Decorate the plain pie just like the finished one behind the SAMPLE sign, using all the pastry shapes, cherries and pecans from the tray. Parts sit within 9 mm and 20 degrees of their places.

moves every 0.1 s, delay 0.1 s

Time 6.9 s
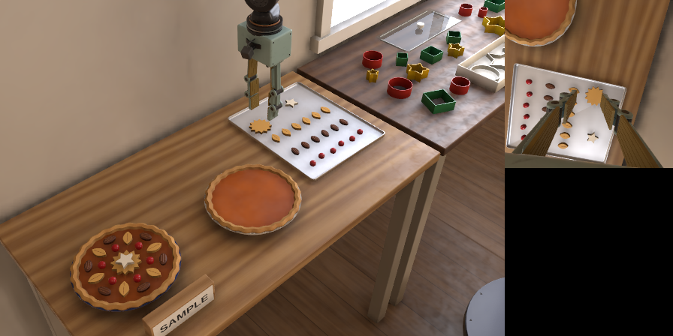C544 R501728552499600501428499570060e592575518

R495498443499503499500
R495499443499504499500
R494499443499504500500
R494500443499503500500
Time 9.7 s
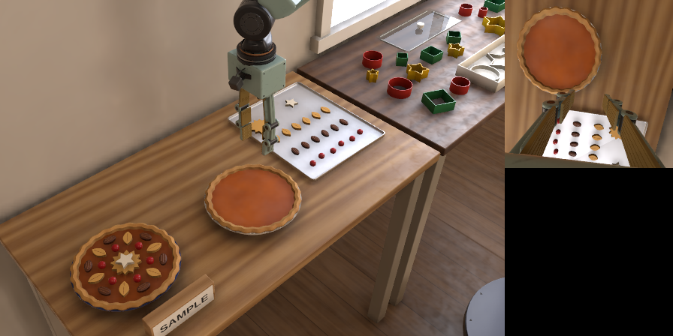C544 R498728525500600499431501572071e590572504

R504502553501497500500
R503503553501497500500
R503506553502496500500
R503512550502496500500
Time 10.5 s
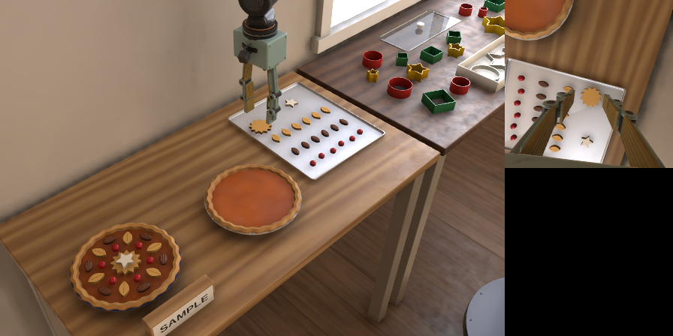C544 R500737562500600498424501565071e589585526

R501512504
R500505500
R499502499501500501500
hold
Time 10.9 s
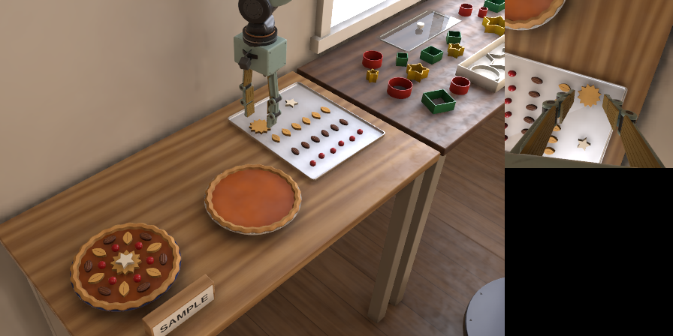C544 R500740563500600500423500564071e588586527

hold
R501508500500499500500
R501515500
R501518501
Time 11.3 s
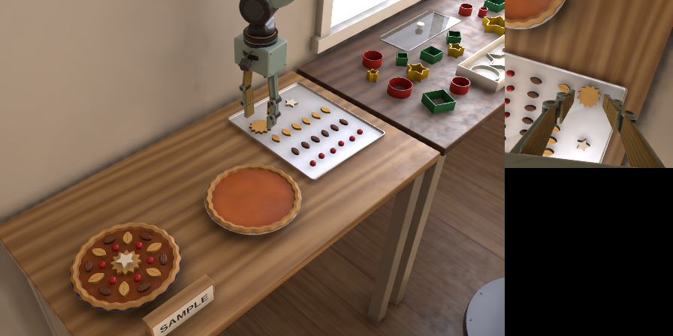C544 R500743563500600500423500564071e587588527

R501513500
R500508500
R500505500
hold
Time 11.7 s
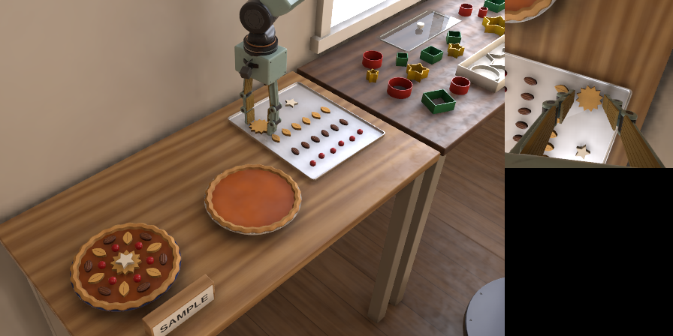C544 R500747563500600500423500564071e586590527

R500500500500500500489
hold
hold
hold
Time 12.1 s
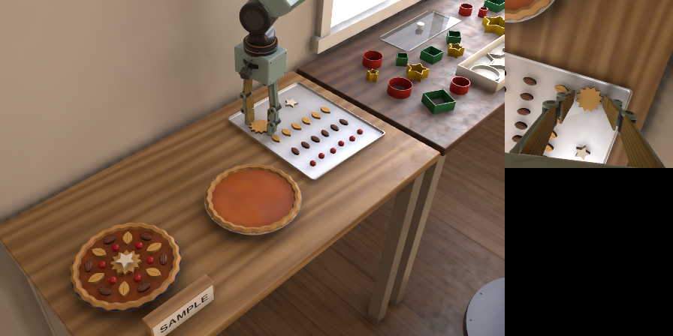C544 R500747563500600500423500564065e586590528

hold
hold
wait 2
R500500500500500500497
R500500500500500500496
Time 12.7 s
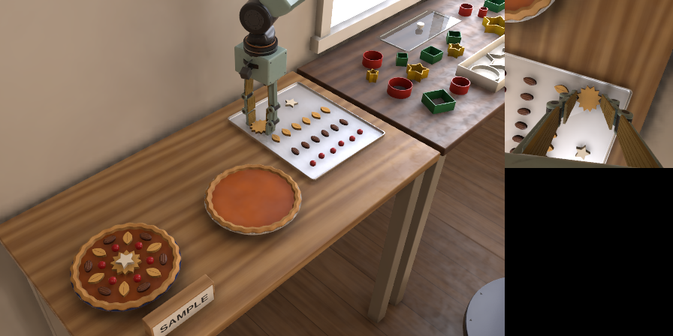C544 R500747563500600500423500564060e586590527

R500500500500500500509
R500500500500500500490
R500501500500500500510
R500500500500500500490
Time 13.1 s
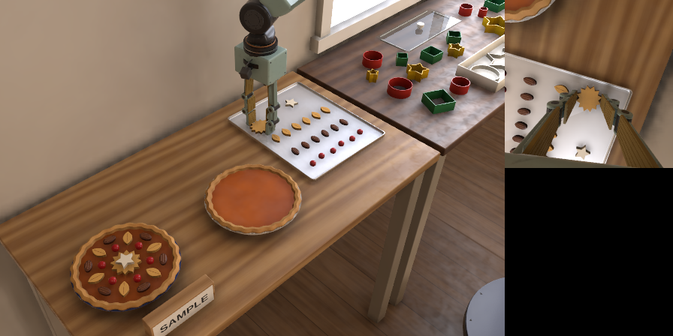C544 R500747563500600500423500564060e586590527

R500500500500500500490
hold
R500500500500500500491
hold
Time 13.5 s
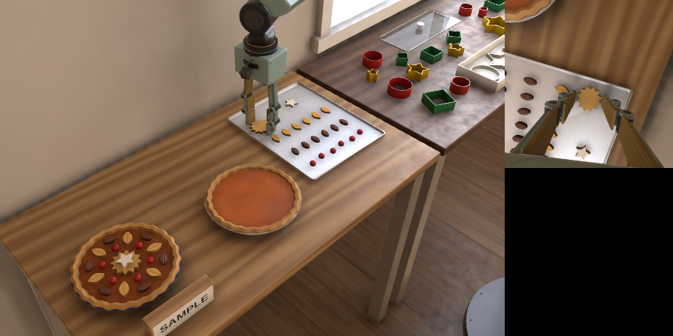C544 R500747563500600500423500564061e586590527

R500501500500500500497
hold
R500500500500500500496
R500500500500500500490
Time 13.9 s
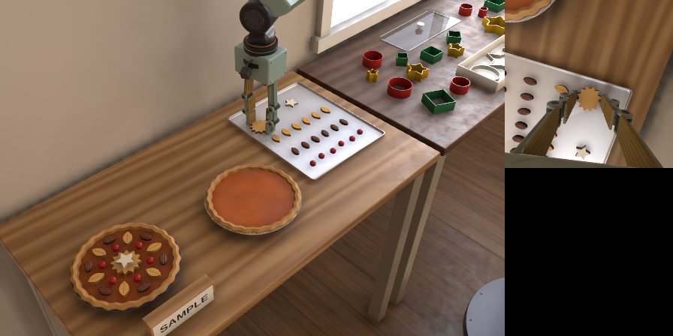C544 R500747563500600500423500564058e586590527

hold
R500501500500500500504
hold
hold
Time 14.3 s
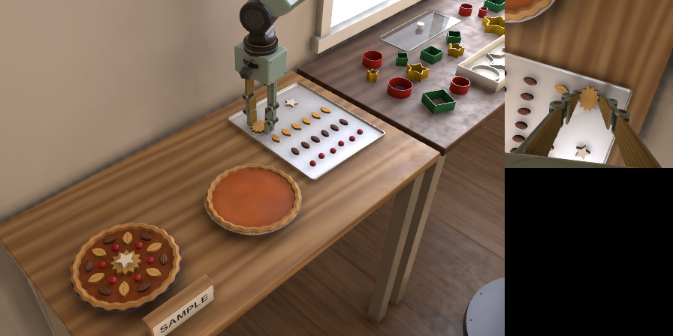C544 R500747563500600500423500564060e586590527

hold
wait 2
R500500500500500500497
R500500500500500500508
hold
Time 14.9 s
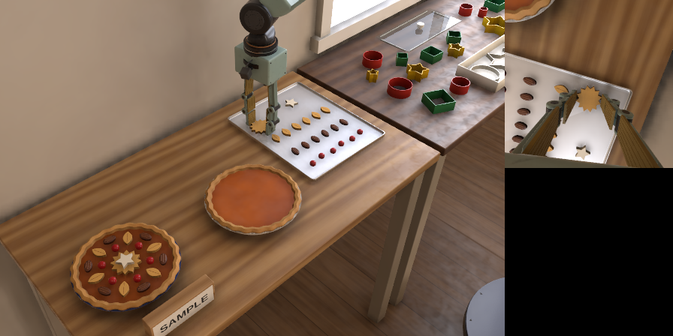C544 R500747563500600500423500564060e586590527

R500500500500500500490
hold
hold
R500500500500500500510
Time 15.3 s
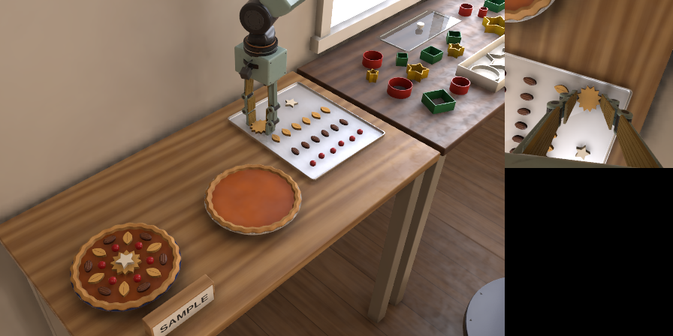C544 R500747563500600500423500564058e586590527

hold
hold
R500500500500500500492
hold
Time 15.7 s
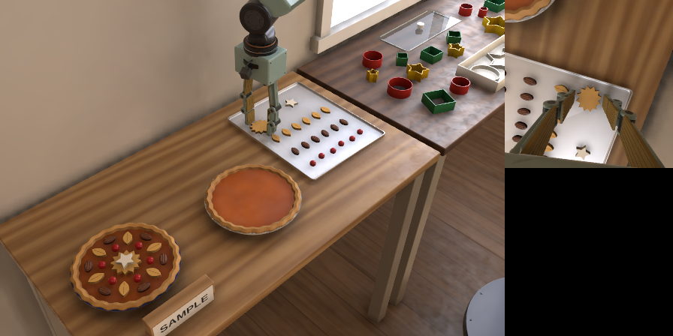C544 R500747563500600500423500564069e586590527

hold
hold
hold
R500500500500500500497
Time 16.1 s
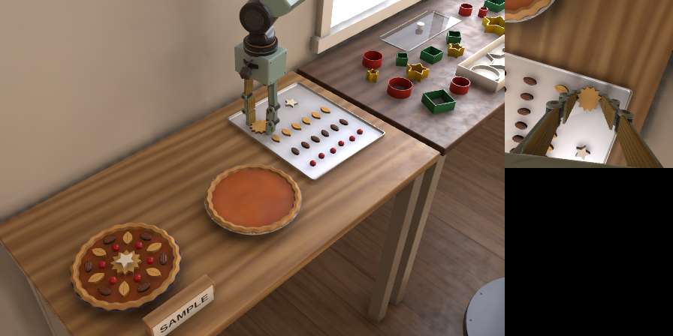C544 R500747563500600500423500564060e586590527

hold
hold
R500491500
R500481499
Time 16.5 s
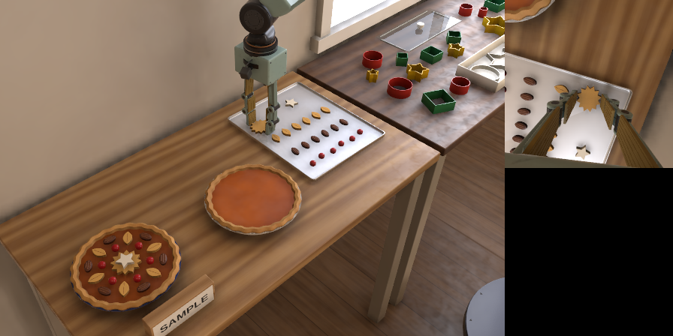C544 R500746563500600500423500564059e586590527

R499470493
R499467484500502500500
R498468469500504500500
R497473455500504499500
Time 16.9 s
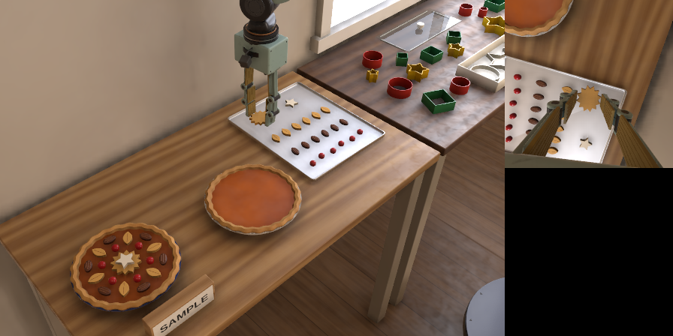C544 R500733557499600500425499566058e590580522

R496482447500504499500
R495489444500504499500
R496495443499504499500
R496499442499504499500
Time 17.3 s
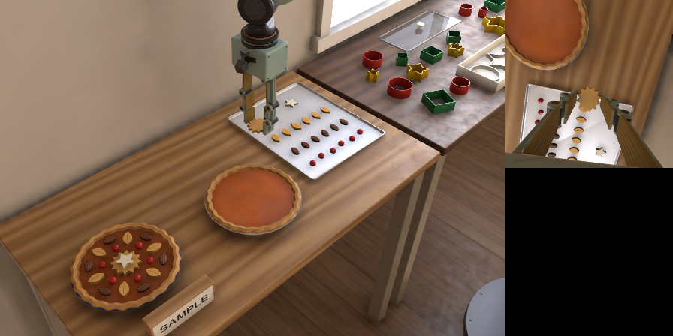C544 R498728534499600501429499570059e590573508

R496500442499504499500
R496499442499504500500
R496501443499504500500
R496502443499504500500
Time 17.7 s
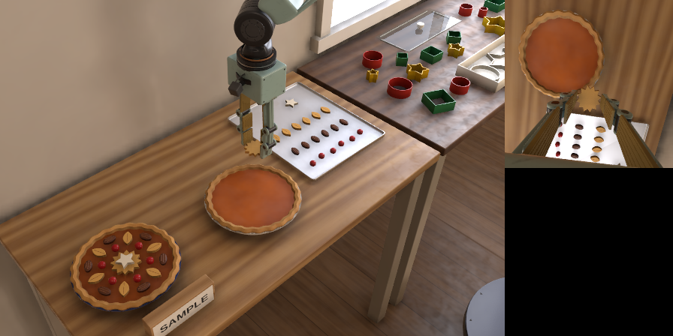C544 R497728510499600501433499574059e589570494

R496504445499504499500
R496507449499504499500
R497510458498504500500
R498512468498504500500
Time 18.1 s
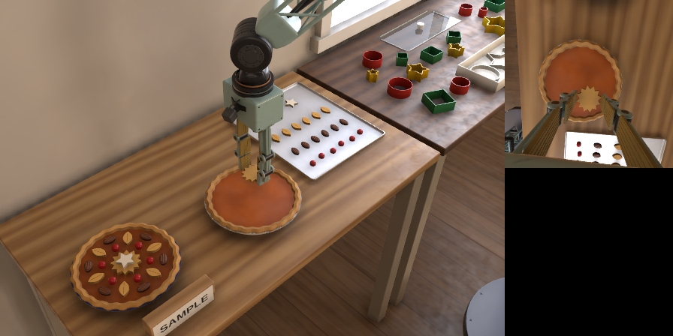C544 R496731489500600501438499578059e587571481

R499512482
R499510491499501500500
hold
R500501500
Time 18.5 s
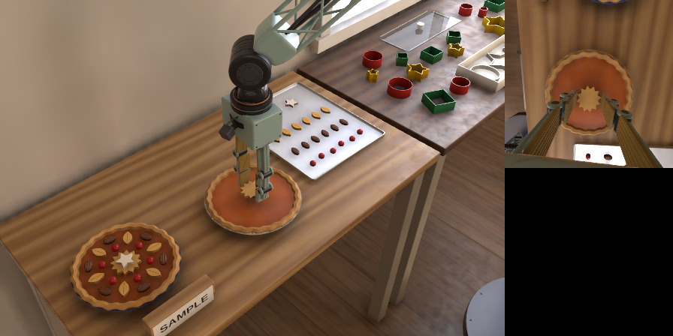C544 R496735484501600501440500580059e585573478

hold
hold
R500505500
R500509500
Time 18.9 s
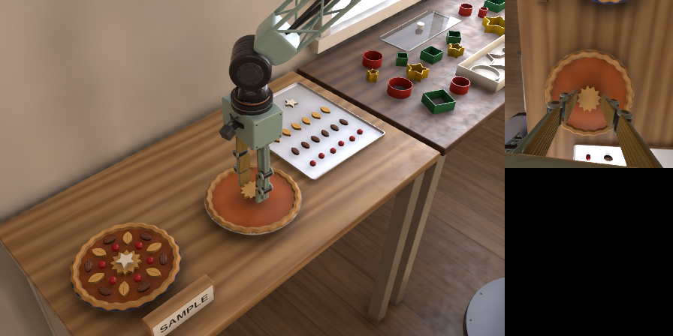C544 R496735484500600500440500580059e585573479

R500512500
R500510500
R500508500
R500505500500500500511
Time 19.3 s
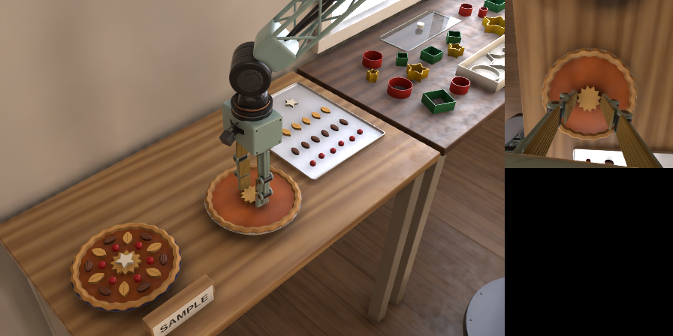C544 R496739484500600500440500580059e583576479

hold
hold
hold
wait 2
R500492500
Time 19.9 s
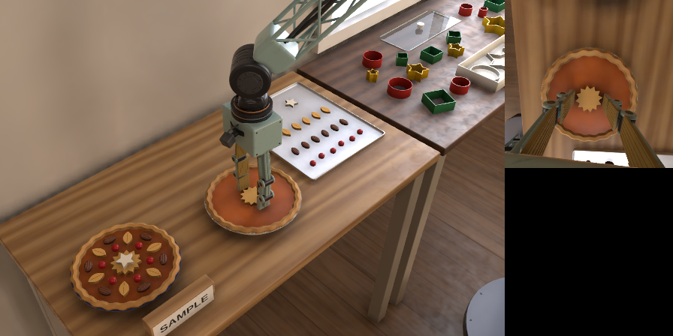C544 R496740484500600500440500580070e583576479

R501483502
R504476512500499501500
R507477525500498500482
R510482540499498500500
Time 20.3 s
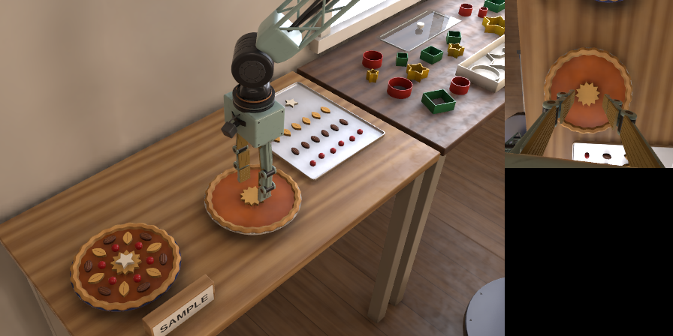C544 R497731489499600501439499579070e587570482

R513489548499497499500
R514494554500497499500
R514496554500497499500
R515498554501497500500
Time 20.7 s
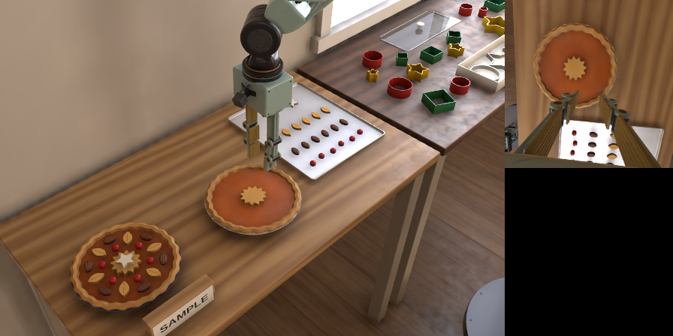C544 R502728510500600499435500576052e591567495

R515500554501496500500
R515500553501496500500
R514501554501497499500
R514500554501497499500
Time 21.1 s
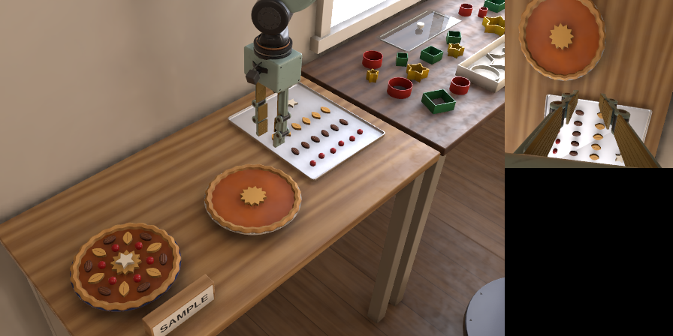C544 R508728532499600499431500573052e595567508

R514500554501497499500
R515500554501497500500
R515501554501497500500
R515500554502497500500
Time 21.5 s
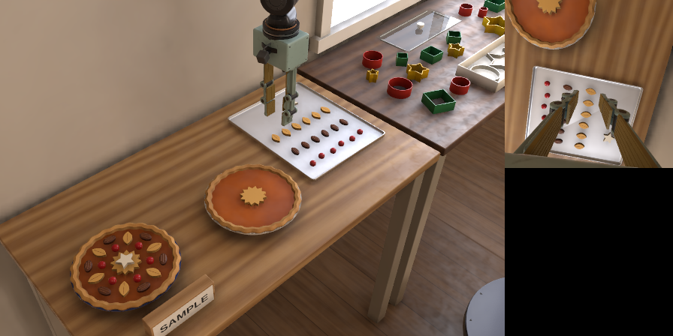C544 R514728555500600499428501569052e598568521

R514501554502497500500
R514503554501497500500
R514506553501497500500
R514512550501496500500
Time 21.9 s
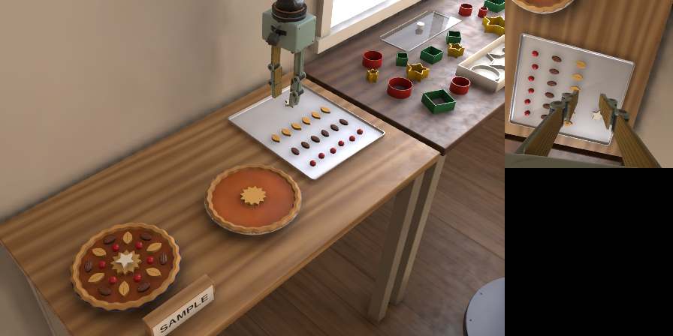C544 R519729577500600499425501566052e602572535

R512516545502496500500
R509520535502497500500
R506522523502498500500
R503518510
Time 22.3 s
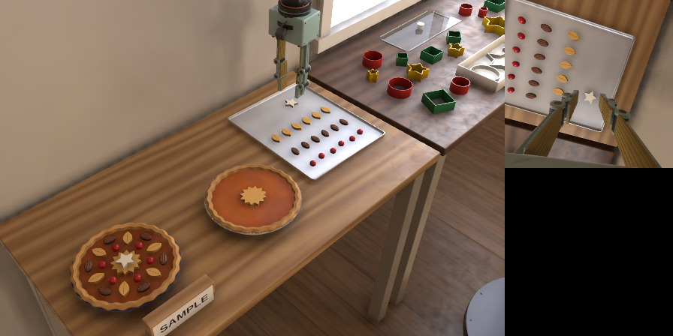C544 R523737592500600499422501562052e602579545

R501513503
R500506500
R500502500501499500500
hold
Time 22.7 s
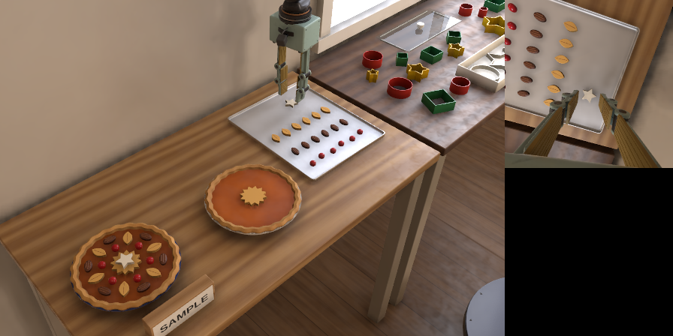C544 R524740593500600500421500562052e601581545

hold
R499508499
R499515499
R500518499
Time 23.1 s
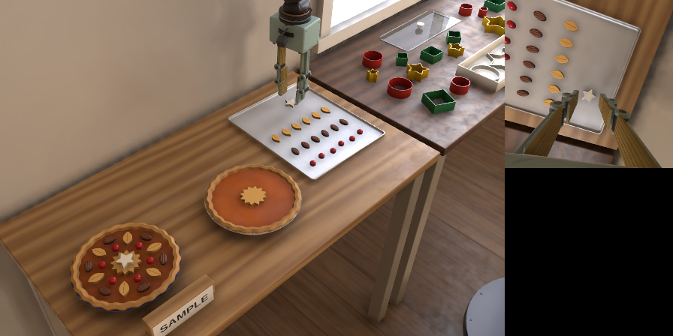C544 R523743593500600500421500561052e600582546

R500513500
R500507500
R500505500
hold
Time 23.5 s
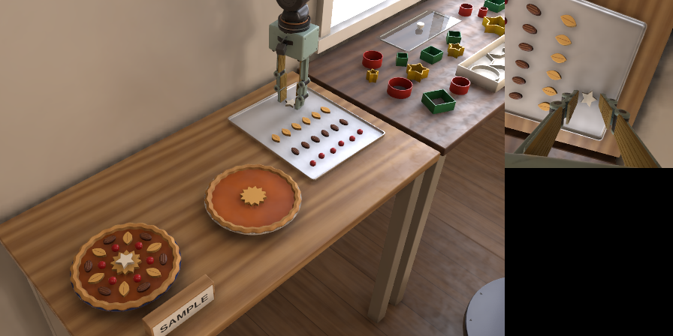C544 R523747593500600500421500561052e599585546

R500500500500500500483
hold
hold
hold
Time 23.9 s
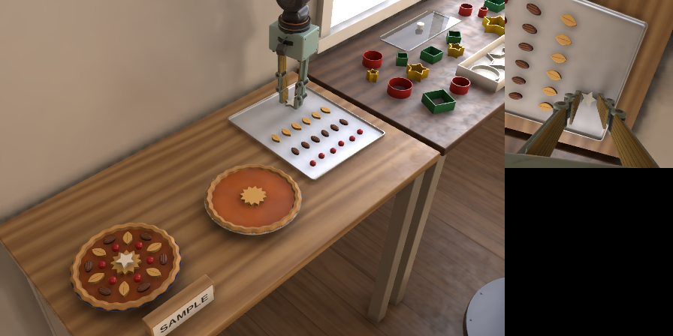C544 R523747593500600500421500561038e599585546

hold
hold
hold
hold
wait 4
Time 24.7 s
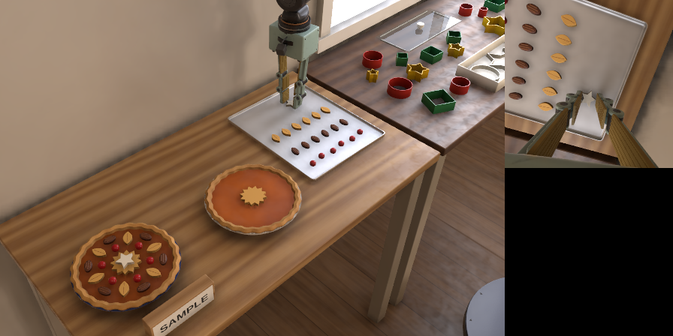C544 R523747593500600500421500561035e599585546

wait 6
R500492500
R500482499
R498471494500502501500
R496467486500504500500
R492468471500506500500
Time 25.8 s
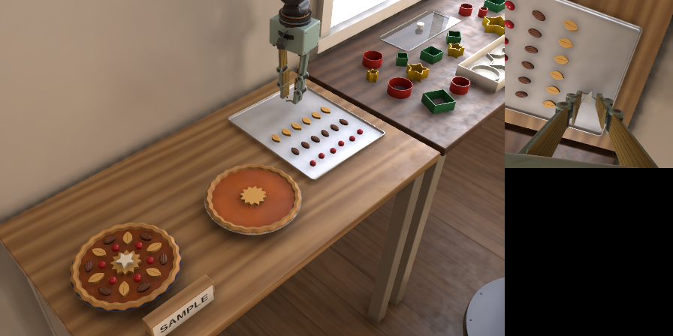C544 R523739592499600500422499563035e602578543

R489473458500508499500
R487482451500508499500
R485489448499508499500
R485495447499508499500
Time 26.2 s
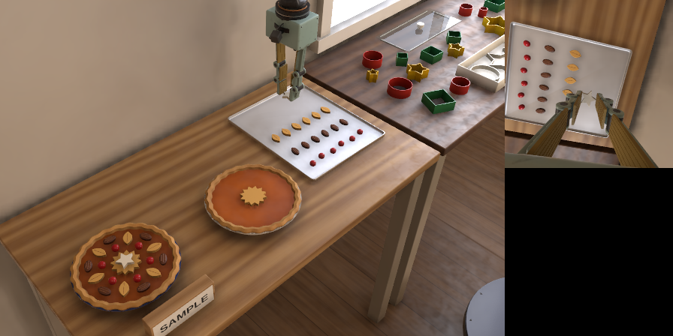C544 R519729574499600501429499571035e601570530

R485498446499508499500
R485499446499508500500
R486500446499508500500
R486500446499508500500
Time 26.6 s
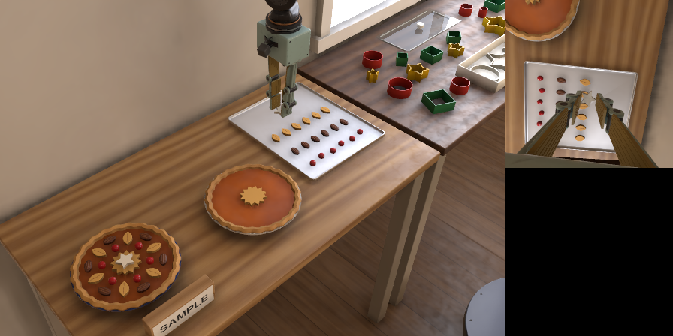C544 R513728552500600501439499579035e597567517

R485500447499507500500
R485500447499507500500
R486500446498508500500
R486500446498508500500
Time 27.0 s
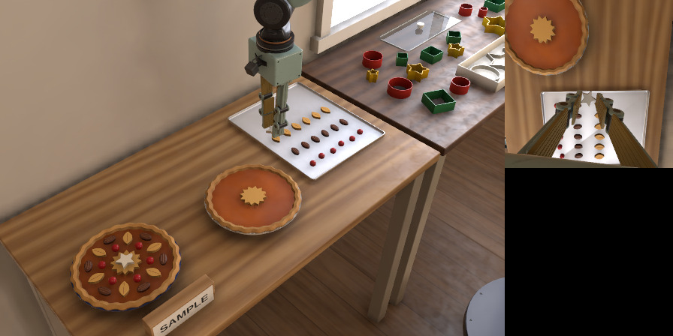C544 R507728529500600501448499585035e593567504

R486501447499508500500
R485501446499508500500
R485502446499508500500
R486502449499508501500
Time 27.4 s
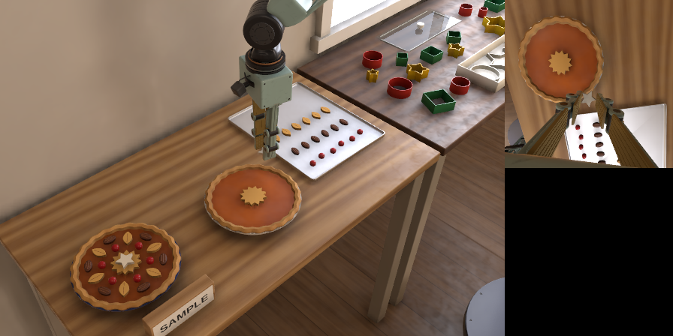C544 R501728507501600501458499591035e590568490

R487504452499507501500
R489506460498507501500
R491508469498506500500
R495508481499504500500
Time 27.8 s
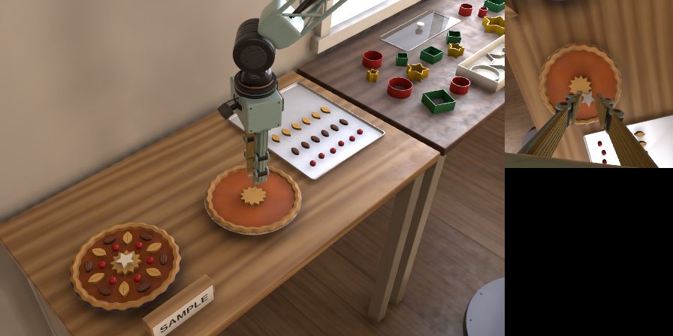C544 R497730488500600501468499595035e587571480

R497507490499502501500
R499504497
hold
hold
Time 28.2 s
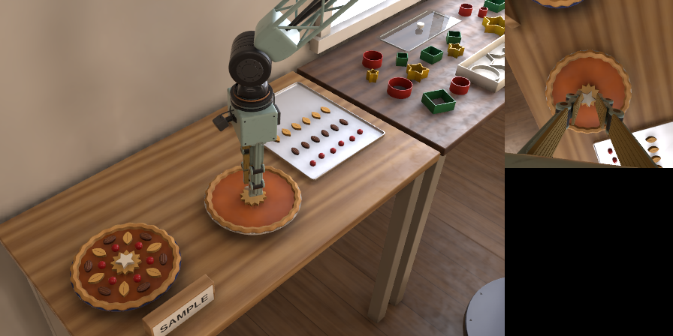C544 R496733484500600501471499596035e586572479

R500500500
hold
R500503500
R500507500
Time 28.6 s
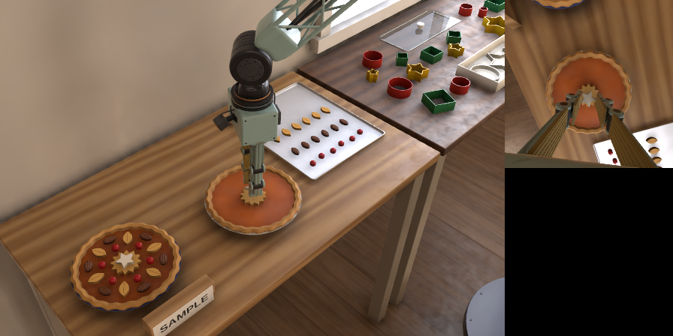C544 R496732484500600500471500596035e586572479

R500510500
R500511500
R500509500
R500506500
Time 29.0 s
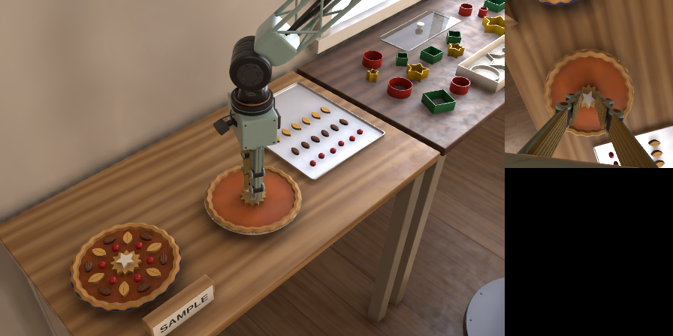C544 R496736484500600500471500596035e584574479

R500503500500500500508
hold
hold
hold
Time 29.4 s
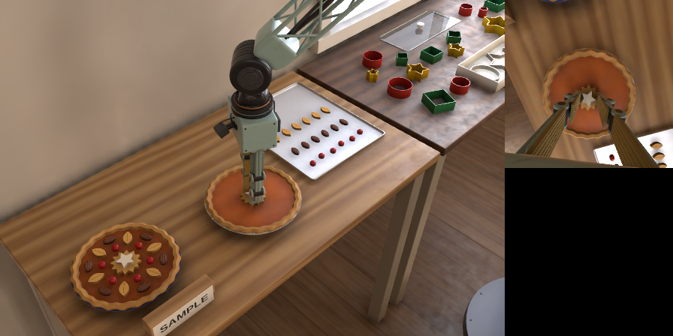C544 R496738484500600500471500596043e584575479

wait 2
R500492500
R501484502
R506479510500499500500
R512481521500497500500
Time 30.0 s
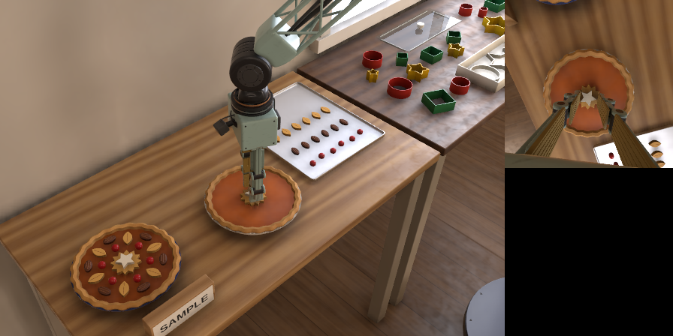C544 R496733485500600500471500596043e586571480

R519486533500496500500
R524491540500494500500
R526495544500494499500
R526498544500494499500
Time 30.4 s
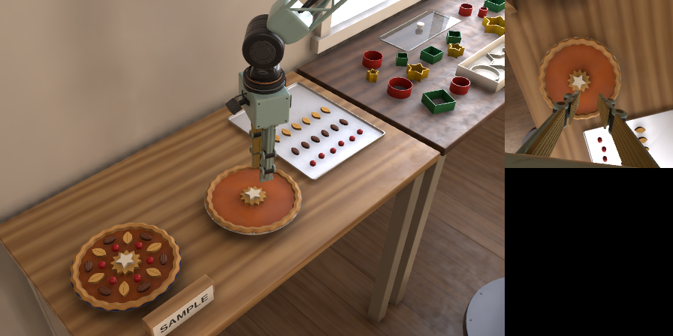C544 R504728499499600500464499593043e593564489

R526499543500494499500
R527501543500494499500
R526504544501494499500
R525506543501494499500
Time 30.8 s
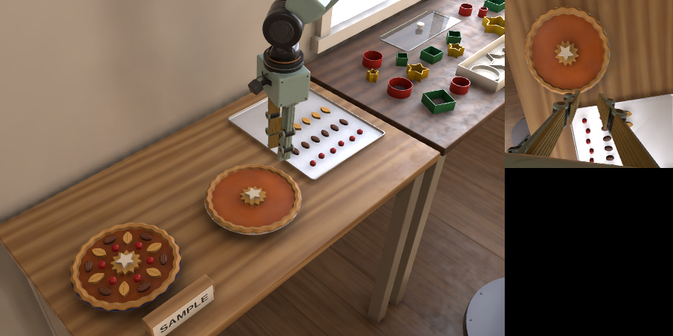C544 R515728517499600499456500590043e598560501

R524511540501494499500
R521516536501495499500
R516521526501495499500
R510521517501495499500
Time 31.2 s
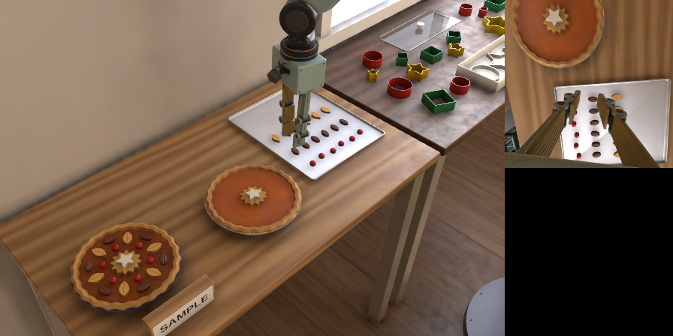C544 R524734533499600499449501586043e600562511

R505517508
R502512503
R500505500501499500500
R500501500501499500500
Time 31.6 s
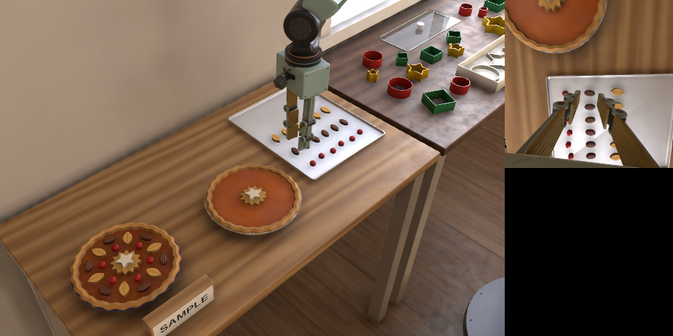C544 R526740537500600499446501584043e598565513

hold
hold
R500508499
R500515499500501500500
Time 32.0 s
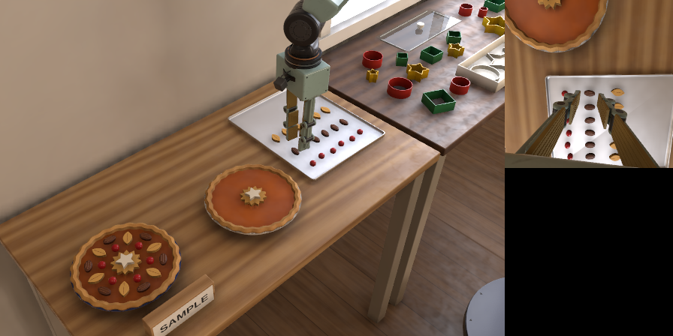C544 R526740537500600500445500584043e597565513

R500518500
R500513500
R500508500
hold
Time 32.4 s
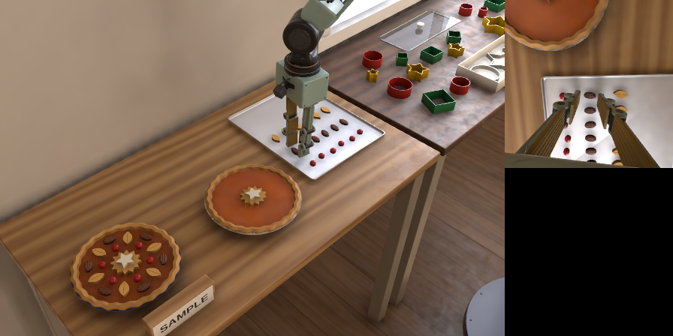C544 R526746536500600500446500584043e595569514

R500501500
R500500500500500500484
hold
hold
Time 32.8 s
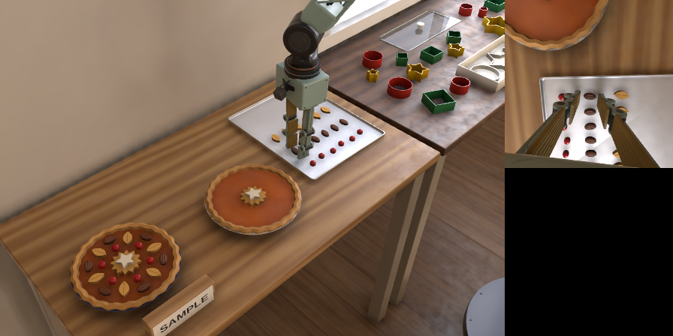C544 R526747536500600500446500584036e594569514

hold
hold
hold
R500491500
R499482499
